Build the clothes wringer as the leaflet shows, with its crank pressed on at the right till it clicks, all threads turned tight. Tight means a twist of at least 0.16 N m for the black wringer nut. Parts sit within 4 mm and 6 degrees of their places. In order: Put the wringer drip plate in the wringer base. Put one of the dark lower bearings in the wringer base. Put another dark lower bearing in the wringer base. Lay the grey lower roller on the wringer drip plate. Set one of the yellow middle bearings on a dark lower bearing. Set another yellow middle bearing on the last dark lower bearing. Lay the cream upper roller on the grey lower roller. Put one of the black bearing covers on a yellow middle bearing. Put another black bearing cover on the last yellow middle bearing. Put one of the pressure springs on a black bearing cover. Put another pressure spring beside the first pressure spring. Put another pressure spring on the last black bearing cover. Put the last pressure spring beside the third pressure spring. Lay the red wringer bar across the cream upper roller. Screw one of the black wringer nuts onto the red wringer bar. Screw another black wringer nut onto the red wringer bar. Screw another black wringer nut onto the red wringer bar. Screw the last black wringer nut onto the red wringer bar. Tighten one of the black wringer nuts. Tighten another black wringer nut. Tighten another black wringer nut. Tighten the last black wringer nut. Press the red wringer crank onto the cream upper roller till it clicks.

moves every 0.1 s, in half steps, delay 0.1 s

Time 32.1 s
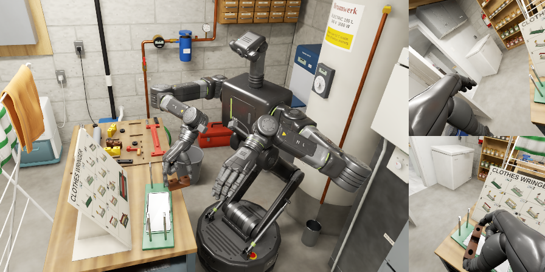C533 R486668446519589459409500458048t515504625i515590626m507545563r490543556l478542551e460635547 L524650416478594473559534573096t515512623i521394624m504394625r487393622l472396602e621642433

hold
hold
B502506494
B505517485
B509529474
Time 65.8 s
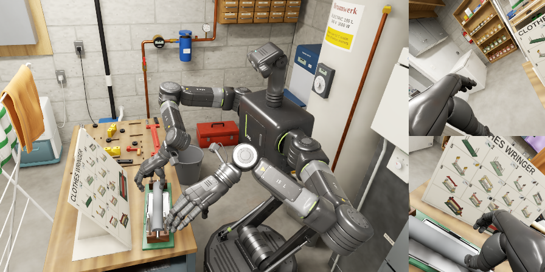C533 R456687464501600492401500486055t515512625i523581626m506581625r490541565l478540558e469632550 L497650387471594481578534552096t515512623i521394624m504394625r487393622l472396602e595642374

R449434573490500499500r500499501
R452438567490498499500r500499501
R461450559492498498500l501499501
R470464547
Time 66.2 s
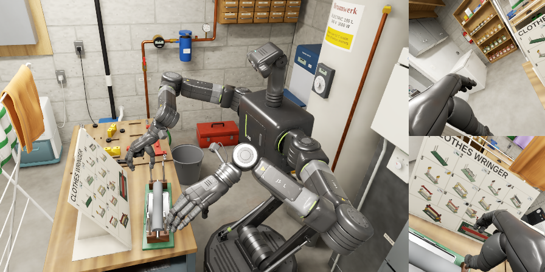C533 R447676476502599486401500485055t515512625i523581626m506581625r490540566l478540559e469629564 L497650387471594481578534553096t515512623i521394624m504394625r487393622l472396602e595642374

R475480539496500500500
R469496545495500499500
R458510561492498498500e512516565
R448522576490498499500e518520580
